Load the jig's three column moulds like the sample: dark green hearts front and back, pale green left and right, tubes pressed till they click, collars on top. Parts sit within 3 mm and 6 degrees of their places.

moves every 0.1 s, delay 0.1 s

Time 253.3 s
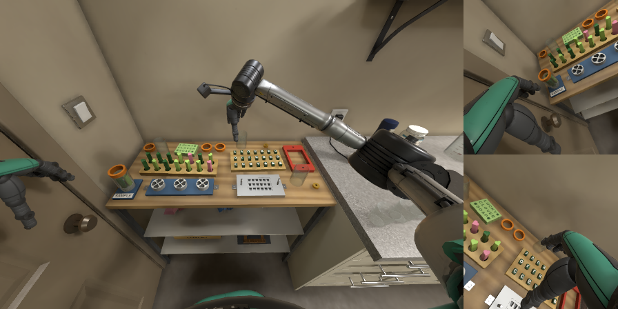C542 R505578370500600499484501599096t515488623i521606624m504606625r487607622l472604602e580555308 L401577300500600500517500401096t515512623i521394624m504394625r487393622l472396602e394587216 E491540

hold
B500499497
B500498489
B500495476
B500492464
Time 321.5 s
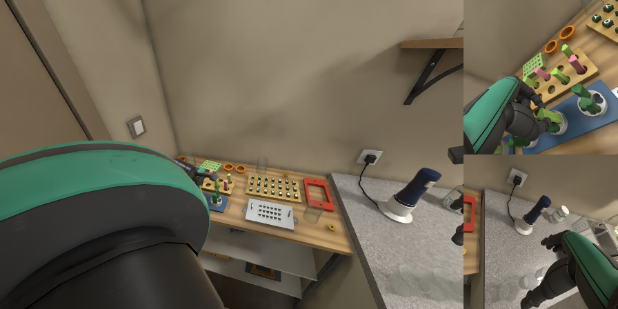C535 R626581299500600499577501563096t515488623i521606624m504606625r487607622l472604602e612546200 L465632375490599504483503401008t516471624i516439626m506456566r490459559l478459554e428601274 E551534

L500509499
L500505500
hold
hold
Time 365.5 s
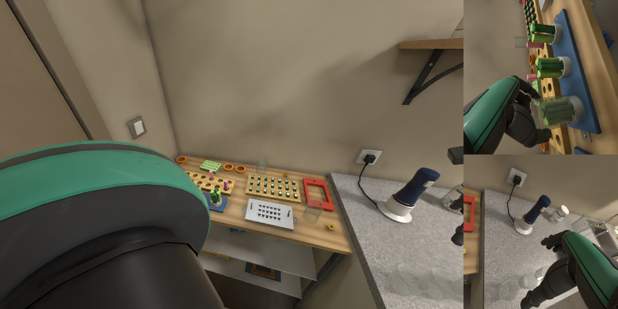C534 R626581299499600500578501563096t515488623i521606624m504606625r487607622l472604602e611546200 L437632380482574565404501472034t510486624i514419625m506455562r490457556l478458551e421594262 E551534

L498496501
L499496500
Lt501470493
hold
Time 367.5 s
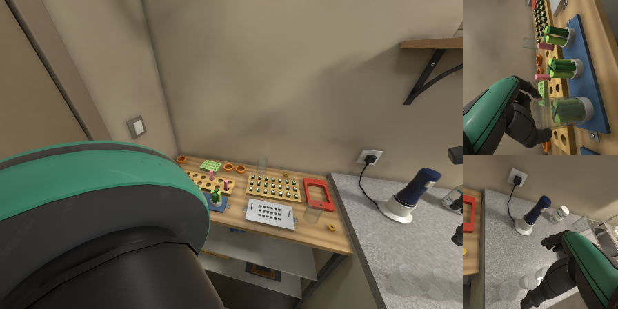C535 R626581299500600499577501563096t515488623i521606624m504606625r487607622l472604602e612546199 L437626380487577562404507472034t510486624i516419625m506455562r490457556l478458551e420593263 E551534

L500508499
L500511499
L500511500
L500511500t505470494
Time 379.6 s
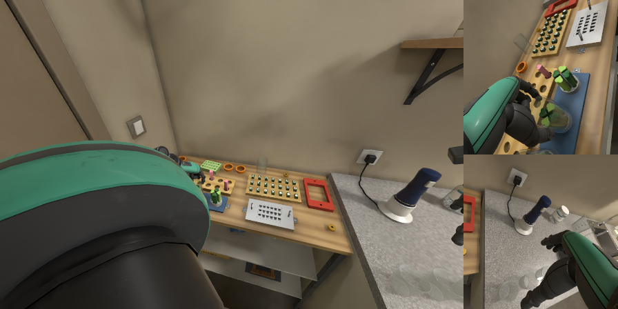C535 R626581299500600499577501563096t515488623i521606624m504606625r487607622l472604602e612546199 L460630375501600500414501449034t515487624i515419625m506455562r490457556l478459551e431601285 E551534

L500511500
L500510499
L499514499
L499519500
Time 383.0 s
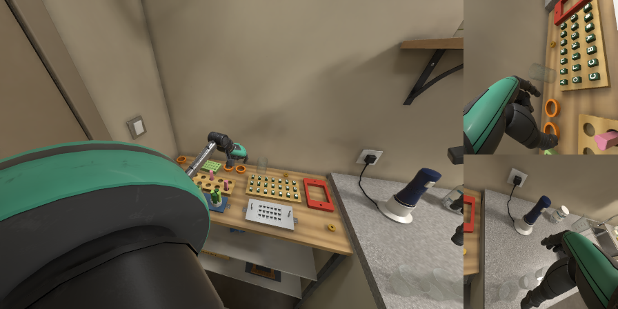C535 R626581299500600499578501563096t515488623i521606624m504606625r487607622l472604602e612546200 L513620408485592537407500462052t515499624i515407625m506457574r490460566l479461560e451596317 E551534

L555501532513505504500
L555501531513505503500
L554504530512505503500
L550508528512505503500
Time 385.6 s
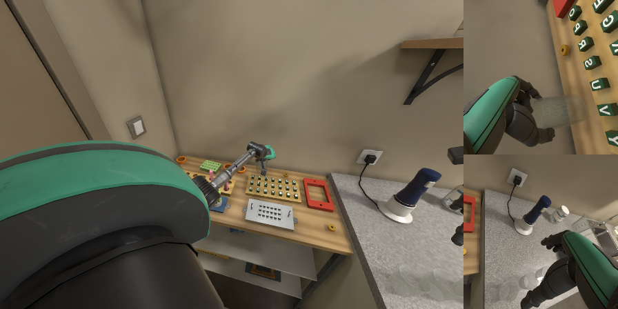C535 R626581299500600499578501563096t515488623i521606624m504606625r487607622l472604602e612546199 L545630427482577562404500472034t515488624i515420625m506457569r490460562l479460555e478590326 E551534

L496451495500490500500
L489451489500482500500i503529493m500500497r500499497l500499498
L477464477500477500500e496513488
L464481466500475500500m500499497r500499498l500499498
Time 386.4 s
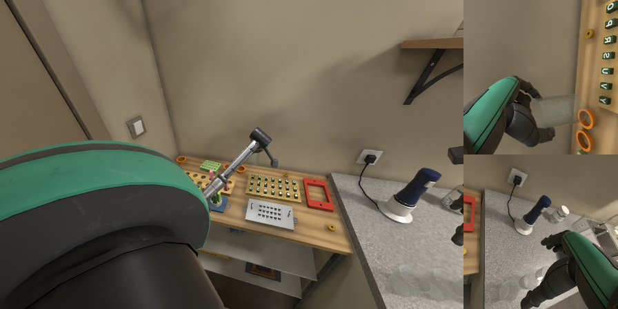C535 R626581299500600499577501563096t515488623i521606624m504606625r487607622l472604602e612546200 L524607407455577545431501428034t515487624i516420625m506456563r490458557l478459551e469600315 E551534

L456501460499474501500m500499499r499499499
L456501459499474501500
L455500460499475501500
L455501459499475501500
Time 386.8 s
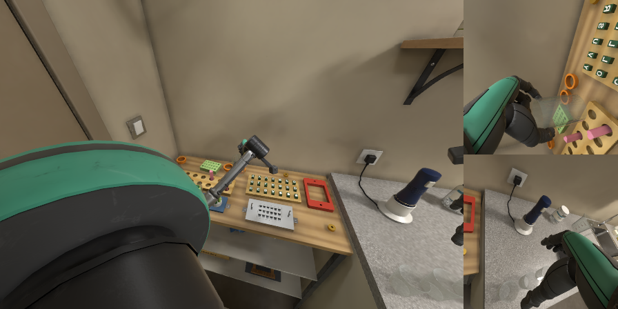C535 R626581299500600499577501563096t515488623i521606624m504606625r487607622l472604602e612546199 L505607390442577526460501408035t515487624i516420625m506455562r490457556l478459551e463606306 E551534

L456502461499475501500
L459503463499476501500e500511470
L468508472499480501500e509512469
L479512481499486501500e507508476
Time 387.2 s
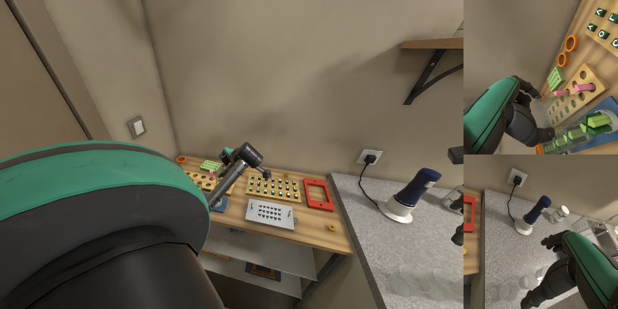C535 R626581299500600499577501563096t515488623i521606624m504606625r487607622l472604602e612546199 L488608373437577505492501400035t515487624i516420625m506455562r490457556l478458551e463610294 E551534

L490510491500492502500e502504489
L496504497500497501500
hold
hold
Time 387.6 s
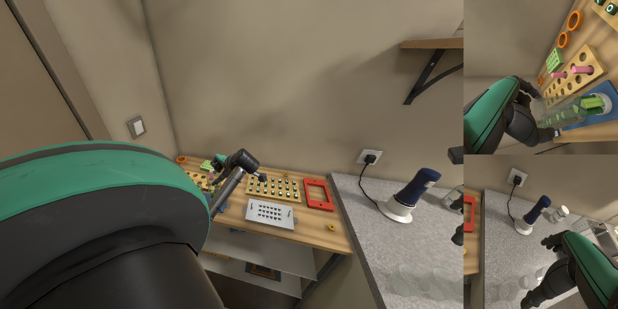C535 R626581299500600499578501563096t515488623i521606624m504606625r487607622l472604602e612546200 L484611369436577499502500400035t515487624i516420625m506455562r490457556l478458551e463611291 E551534

L501501500500500501500
L502502500500500502500
L502506500
L501509500
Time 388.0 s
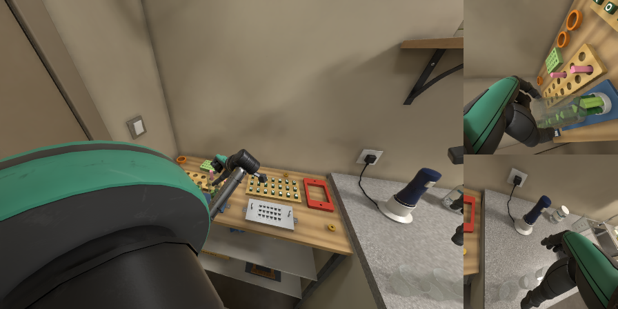C535 R626581299500600499578501563096t515488623i521606624m504606625r487607622l472604602e612546200 L484612370435576499502500400035t515487624i516420625m506455562r490457556l478458551e463611291 E551534

L500513500
L500514500
L500518500
L500519500
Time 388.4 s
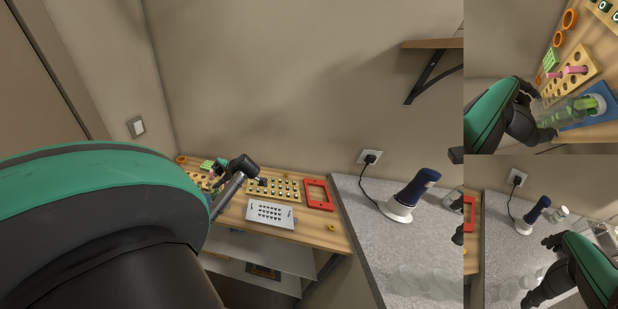C535 R626581299500600499577501563096t515488623i521606624m504606625r487607622l472604602e612546199 L485617370435576499502500400035t515487624i516420625m506455562r490457556l478458551e462612288 E551534

L500518500
L500516500
L500509499
L500503499
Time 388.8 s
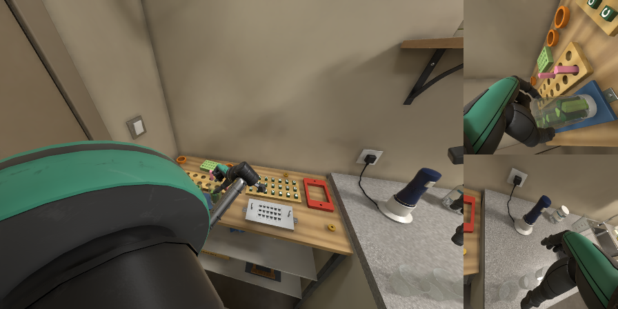C535 R626581299500600499577501563096t515488623i521606624m504606625r487607622l472604602e612546199 L484625370435576499502500400035t515487624i516420625m506455562r490457556l478458551e461612286 E551534

hold
hold
L499501501499500498500
L498502501
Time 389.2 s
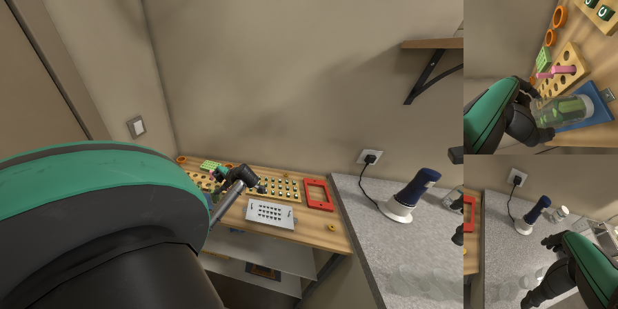C535 R626581299500600499577501563096t515488623i521606624m504606625r487607622l472604602e612546200 L484625370435576499502500400035t515487624i516420625m506455562r490457556l478458551e461612286 E551534

L499504501500500498500e495499501
L499506500e492498503
L500509500e491498504
L500511500e492498503
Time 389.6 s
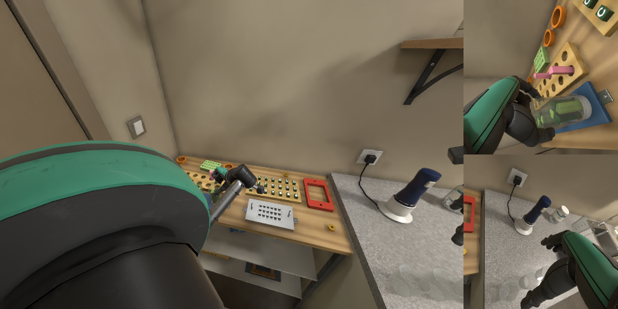C535 R626581299500600499577501563096t515488623i521606624m504606625r487607622l472604602e612546200 L484628370437577499502500400035t515487624i516420625m506455562r490457556l478458551e458611286 E551534

L500511500e495499501
L500511500
L500511499
L500512499t505470494
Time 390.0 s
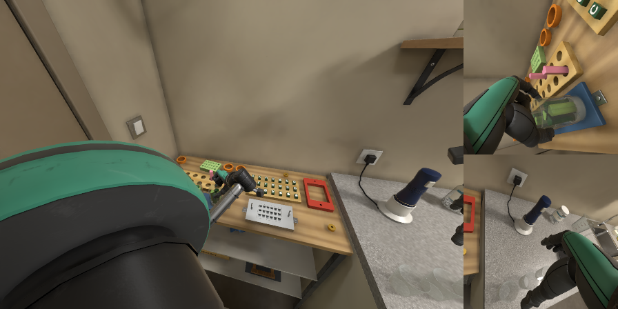C534 R626581299500600499577501563096t515488623i521606624m504606625r487607622l472604602e612546200 L484632370437577499502501400035t513487624i515420625m506455562r490457556l478458551e457611287 E551534

L499516499
L499518500t505470494
L498518500
L497515500
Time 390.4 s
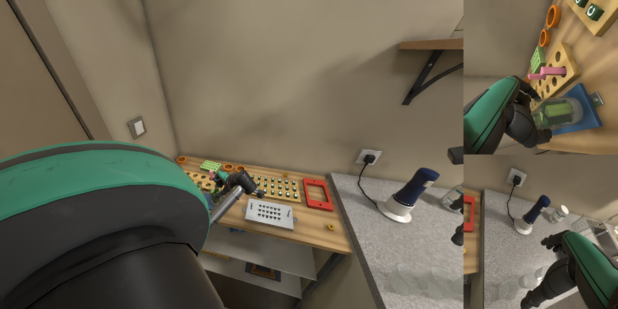C534 R626581300500600500577501563096t515488623i521606624m504606625r487607622l472604602e611546201 L485633371436577500502502400035t508487623i513420625m506455562r490457556l478458551e457611287 E551534

L497506500
L496498501
L497495501
L498494500
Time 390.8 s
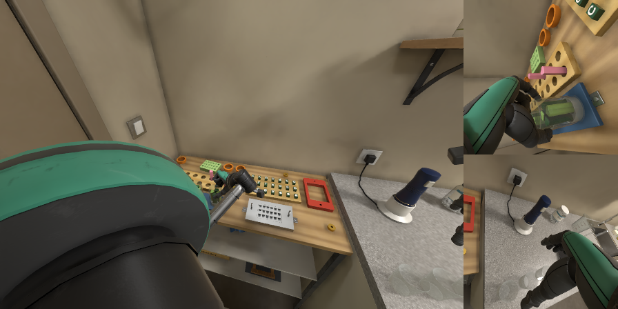C535 R626581299500600499578501563096t515488623i521606624m504606625r487607622l472604602e612546199 L484632370437577499502500400035t513488624i515420625m506455562r490457556l478458551e457611286 E551534

Lt503470494
hold
Lt500469494
hold
Lt500477496i501522496
L500499500t500492499i500508499
L500500500t500501500i500499500
Lt500501500
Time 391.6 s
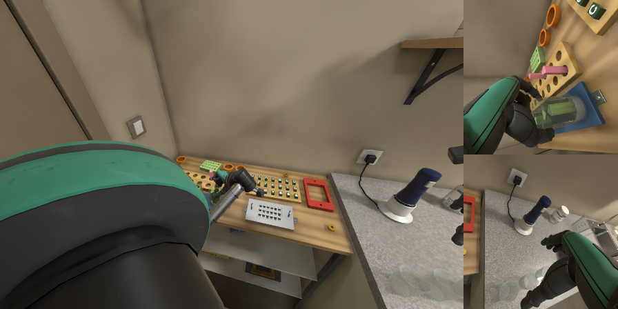C535 R626581299500600499577501563096t515488623i521606624m504606625r487607622l472604602e612546199 L484631370437577499502500400037t514489624i516420625m506455562r490457556l478458551e457611286 E551534

Lt500501500i500498500
Lt500501500i500498500
L500497500t500506500i500494500m500501502r500501501l500501501
L499488499t500510500i499490500m500502506r500503503l500501504
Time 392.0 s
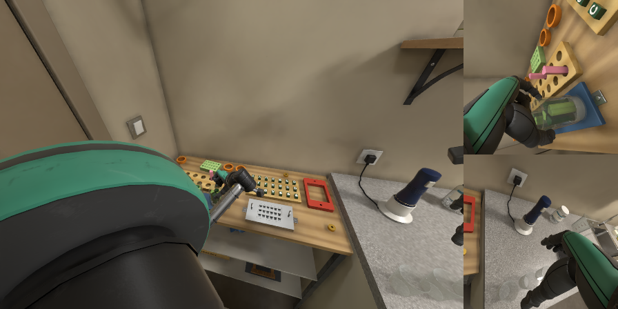C535 R626581299500600499577501563096t515488623i521606624m504606625r487607622l472604602e612546200 L484631370437577499502500400042t514492624i516416625m506455563r490458556l478459551e457611286 E551534

L500479501t500508500i499492500m500502507r500502506l500501503
L502476510500500498500t501504500m500501507r500501505l501501505
L504478521500500496500t501500500m500500506l501501504
L506486538500500492500r500500502l501501504
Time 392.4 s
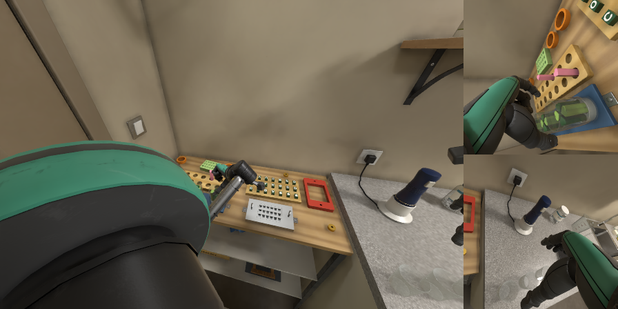C534 R626581299500600499578501563096t515488623i521606624m504606625r487607622l472604602e612546200 L485622374439579499502500400052t515500624i515408625m506457572r490460562l478460557e460611291 E551534

L508493551500500488500r500500502
L510497558500500486500r500500502
L510498559501500486500m500500501r500500502
L510498559501500486500
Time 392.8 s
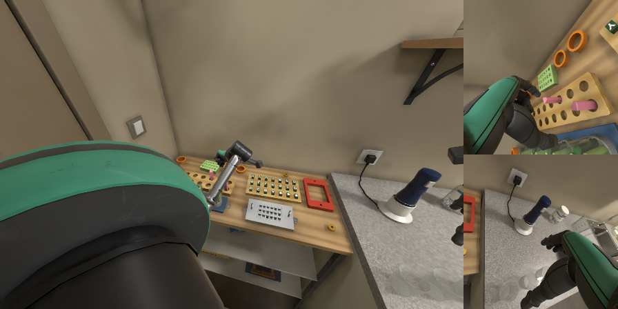C535 R626581299500600499577501563096t515488623i521606624m504606625r487607622l472604602e612546199 L489621396454589498502499400052t515499624i515408625m506457574r490460565l479461559e469606305 E551534

L509498559501500485500
L509499559501501485500
L509502558502501485500
L508513553502500485500
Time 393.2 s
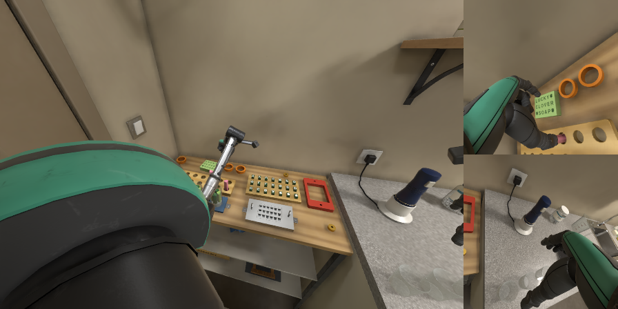C535 R626581299500600499578501563096t515488623i521606624m504606625r487607622l472604602e612546200 L494621421473596498502499400052t515499624i515408625m506457574r490460565l479461559e477596321 E551534

L507526545502500486500
L503541527502500486500
L500549511502500486500
L498545502501500489500
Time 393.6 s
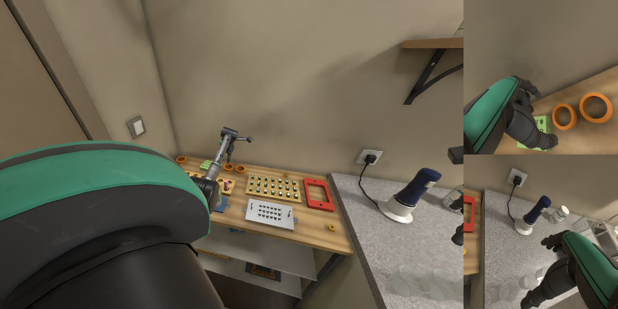C535 R626581299500600499578501563096t515488623i521606624m504606625r487607622l472604602e611546199 L496636433493600499502499400052t515499624i515408625m506457574r490460565l479461559e479590326 E551534

L498533500501500492500
L499518499
hold
hold
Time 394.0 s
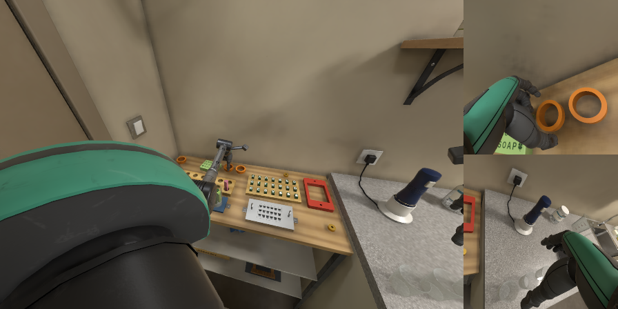C535 R626581299500600499578501563096t515488623i521606624m504606625r487607622l472604602e612546199 L496645433500600500502500400052t515499624i515408625m506457574r490460565l479461559e478591326 E551534

hold
L500508500t500495500i500505500
L500515500
L500514500t500495500i500505500
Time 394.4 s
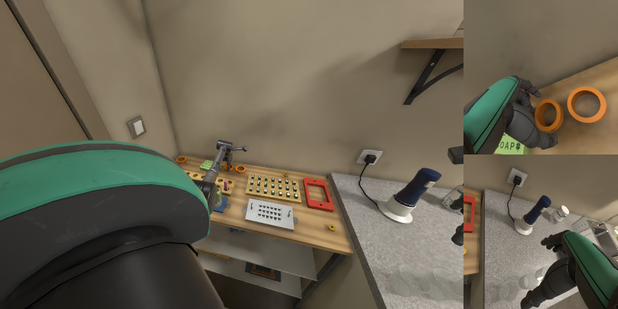C535 R626581299500600499578501563096t515488623i521606624m504606625r487607622l472604602e612546200 L496648433500600500502500400046t515495624i515412625m506457574r490460565l479461559e478590326 E551534

L500508500t500495500i500505500
Lt500495500i500505500
Lt500496500i500505500
Lt500496500i500505500
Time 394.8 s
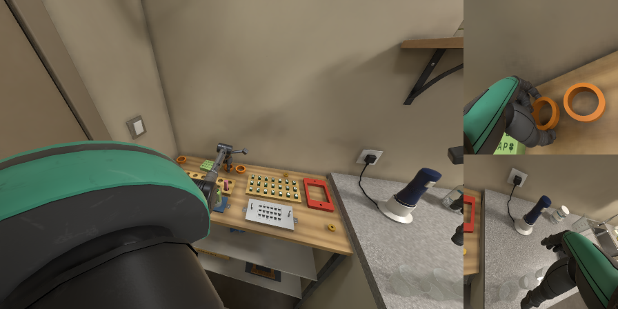C535 R626581299500600499577501563096t515488623i521606624m504606625r487607622l472604602e612546199 L496650433500600500502500400038t515490624i516417625m506457574r490460565l479461559e478590326 E551534

Lt500496500i500505500
Lt500497500i500503500
Lt500490499i500509499m500500497r500499498l500500498
L500499500t501483498i501516498r500500497l501500497
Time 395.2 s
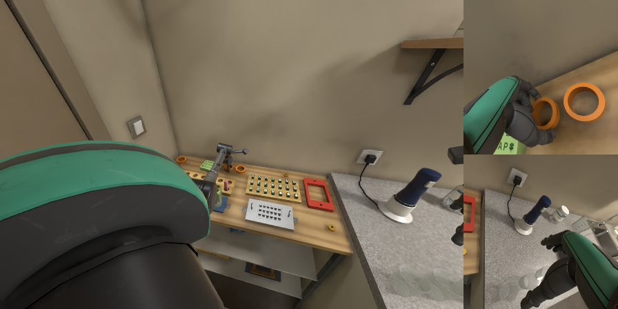C535 R626581299500600499577501563096t515488623i521606624m504606625r487607622l472604602e612546199 L496650433500600500502500400036t515489624i515419625m506457574r490460565l479461559e478590326 E551534

L500497500t501483498i501517498m500500497r500500497
L500490500t501482498i502519497m500500497r500500497l501499497
L500482499m500500497r500500497
L500469500m500500497l500500498
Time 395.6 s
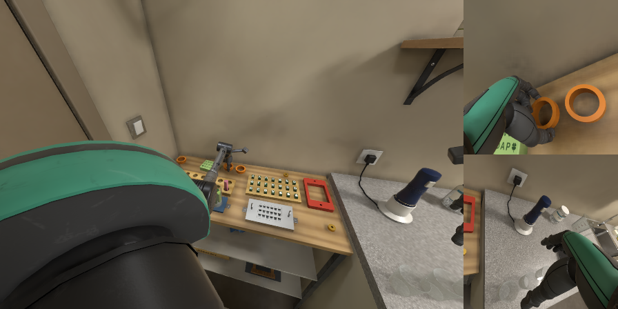C535 R626581299500600499577501563096t515488623i521606624m504606625r487607622l472604602e612546199 L496646433500600500502500400035t515488624i515420625m506457569r490460561l479460555e478591326 E551534

L500458499m500500497r500499497l500500498
L498448498
L494446494t501481498m500500497r500499497l500499498
L481455484
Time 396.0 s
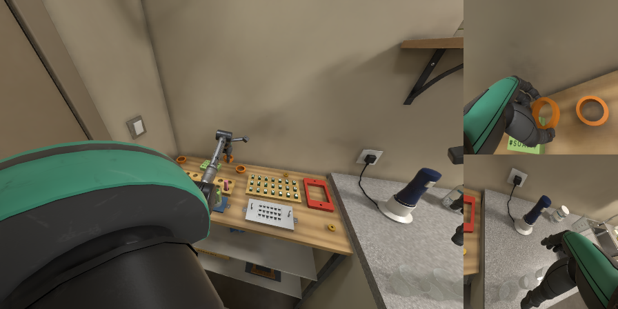C535 R626581299500600499578501563096t515488623i521606624m504606625r487607622l472604602e612546199 L495626432500600500502500400035t515488624i515420625m506457566r490459558l478460553e477591326 E551534

L467470472
L458485463m500499498r500499499l500499499
L455495460
L453500459
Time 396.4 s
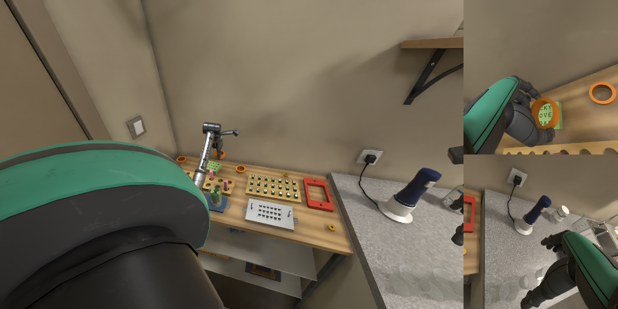C535 R626581299500600499577501563096t515488623i521606624m504606625r487607622l472604602e612546200 L480618419500600501502501400035t515488624i515420625m506456563r490458556l478459551e468600316 E551534

L453501460m500499499r499499499
L453501460
L454501459
L453501459
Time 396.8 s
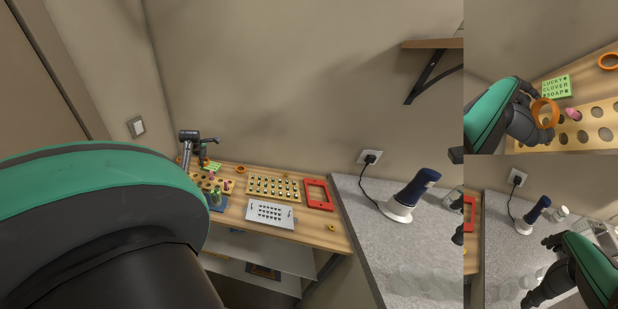C535 R626581299499600499577501563096t515488623i521606624m504606625r487607622l472604602e612546199 L461618402500600501502501400036t515488624i515420625m506455562r489457556l478458551e459607302 E551534

L453501460
L454502461
L457503463
L467508472
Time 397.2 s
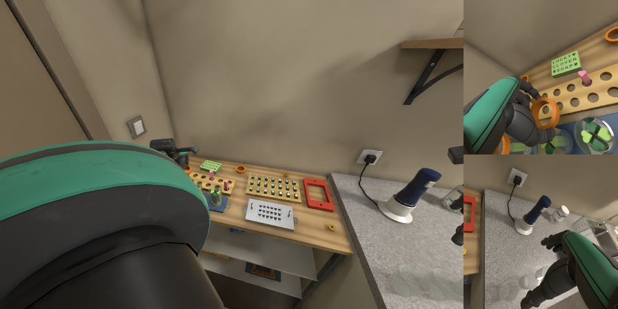C535 R626581299500600499577501563096t515488623i521606624m504606625r487607622l472604602e612546200 L443619386500600501502501400036t515488624i515420625m506455562r489457556l478458551e453610288 E551534

L479512482
L490510491
hold
hold
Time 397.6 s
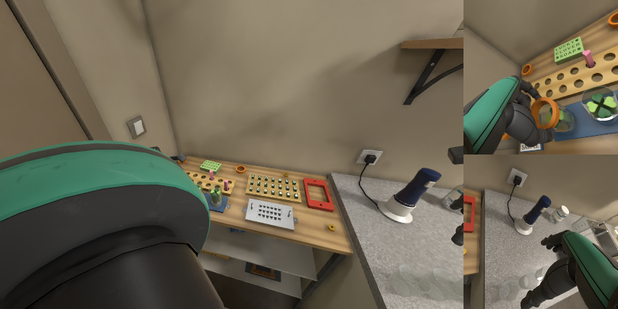C535 R626581299500600499577501563096t515488623i521606624m504606625r487607622l472604602e612546200 L437622381500600500502500400036t515488624i515420625m506455562r489457556l478458551e451611283 E551534

hold
L501501501499500500500
L501503502
L501505501499500500500
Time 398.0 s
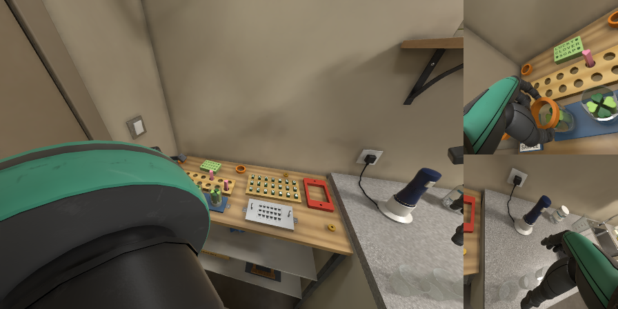C535 R626581299500600499578501563096t515488623i521606624m504606625r487607622l472604602e612546200 L437623381500600499502499400036t515488624i515420625m506455562r489457556l478458551e451611283 E551534

L501506500
L500507500
L500507500
hold
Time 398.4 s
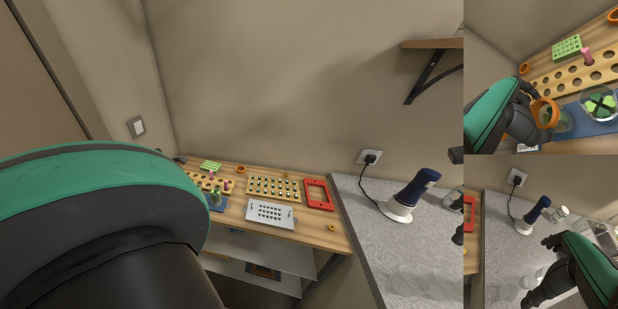C535 R626581299500600499578501563096t515488623i521606624m504606625r487607622l472604602e612546200 L437626381500600499502499400036t515488624i515420625m506455562r489457556l478458551e452611282 E551534

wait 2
Lt501491499i501509499
L500499500t500499500i500500501
Lt500501500i500499500
Lt500502500i500499500
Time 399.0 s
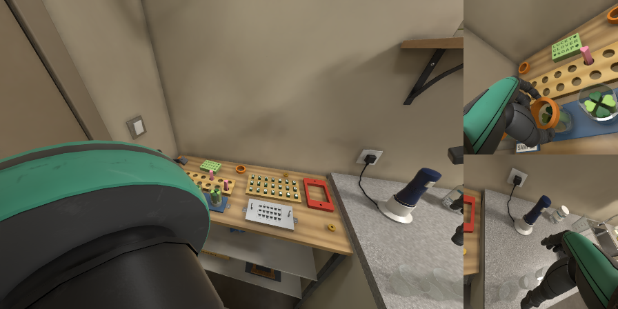C535 R626581299500600499577501563096t515488623i521606624m504606625r487607622l472604602e612546200 L438626381500600499502499400038t515489624i515418626m506455562r489457556l478458551e452611282 E551534

Lt500502500i500499500
Lt500502500i500498500
L499498500t500507500i500492500m500501504r500500503l501502502
L499495500t500508500i500491500m500502507r500501504l501503503
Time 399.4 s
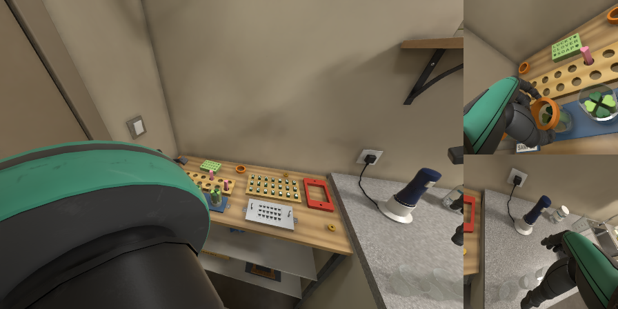C535 R626581299500600499577501563096t515488623i521606624m504606625r487607622l472604602e612546200 L438626381500600499502499400041t515492624i515416626m506455563r489457556l478459551e452611282 E551534

L500489500t500506500m500501508r500502507l501502505
L502484501m500500506
L511482507m500500505r500500504l500500503
L523485514500501500500r500500502
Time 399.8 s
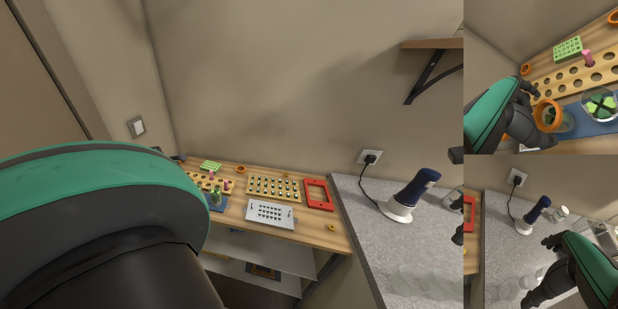C535 R626581299500600499578501563096t515488623i521606624m504606625r487607622l472604602e612546200 L438621382500600499502499400052t515499624i515408626m506456572r490459563l479461556e451610285 E551534

L537491522500503500500r500500502l500500502
L547496528500504500500
L552499531500504500500r500500502l501500502
L552500532500504500500
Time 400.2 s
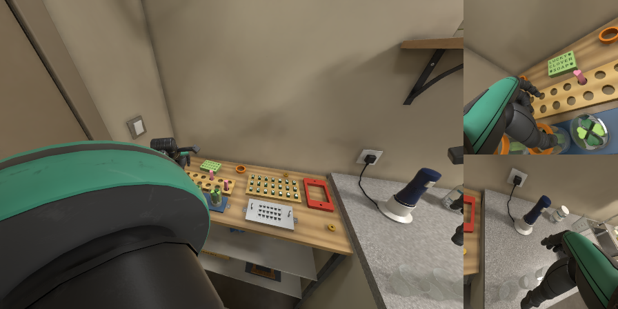C535 R626581299500600499578501563096t515488623i521606624m504606625r487607622l472604602e612546200 L454618391500600499498499400052t515499624i515408626m506457574r490459565l478461559e455609296 E551534

L552499532501504499500
L552499531501504499500
L552500531501504499500
L552500532501504500500
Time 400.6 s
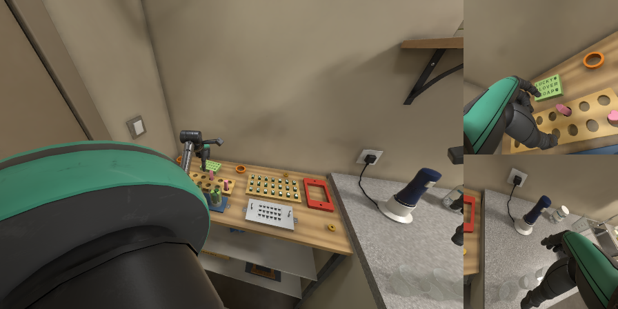C535 R626581299500600499578501563096t515488623i521606624m504606625r487607622l472604602e612546200 L476618405500600499492499400052t515499624i515408626m506457574r490459566l479461560e463605308 E551534

L553500532501505500500
L553499532501504500500
L552500532501504499500
L551503531501504499500
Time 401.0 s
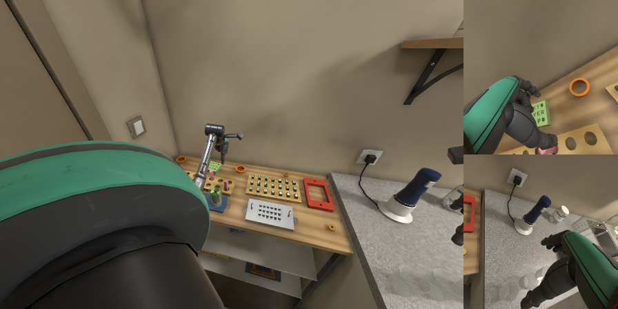C535 R626581299500600499578501563096t515488623i521606624m504606625r487607622l472604602e612546199 L497618418499600499486499401052t515499624i515408626m506457574r490459566l479461560e473597320 E551534

L543518526501504499500
L534535520501504499500
L519549511501504499500
L507553504501504499500
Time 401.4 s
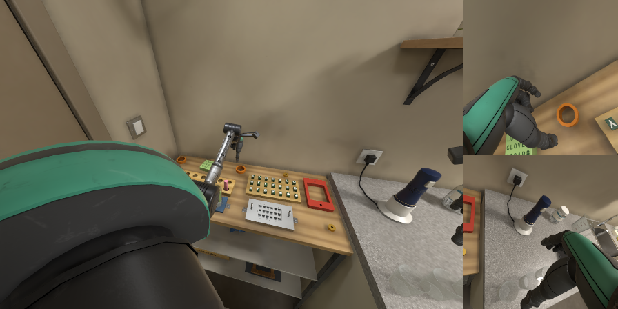C535 R626581299500600499578501563096t515488623i521606624m504606625r487607622l472604602e611546199 L513627428500600499480499402052t515499624i515408626m506457574r490459566l479461560e481590326 E551534

L500547499501504500500
L499535499
L500519499501501499500
hold
